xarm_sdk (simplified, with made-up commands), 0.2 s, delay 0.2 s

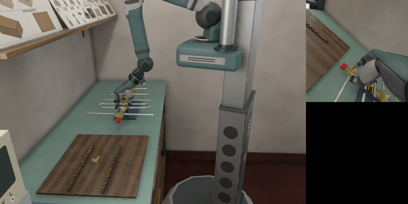R 404 205 124, -3 6 -100, 92 40 0, 16, tips 15 26 124, 15 68 125, 7 45 63. Base. Camera -258 1147 623, 43 -82 -39, -89 -46 -3
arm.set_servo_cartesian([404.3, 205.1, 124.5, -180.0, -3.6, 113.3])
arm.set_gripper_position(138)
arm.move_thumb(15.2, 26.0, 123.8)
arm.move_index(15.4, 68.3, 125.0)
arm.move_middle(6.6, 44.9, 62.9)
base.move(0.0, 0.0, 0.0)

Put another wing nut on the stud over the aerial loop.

arm.set_servo_cartesian([461.8, 124.0, 121.7, -180.1, -3.0, 100.7])
arm.set_gripper_position(5)
arm.move_thumb(15.5, 34.4, 122.2)
arm.move_index(16.4, 59.7, 123.1)
arm.move_middle(6.6, 44.9, 62.8)
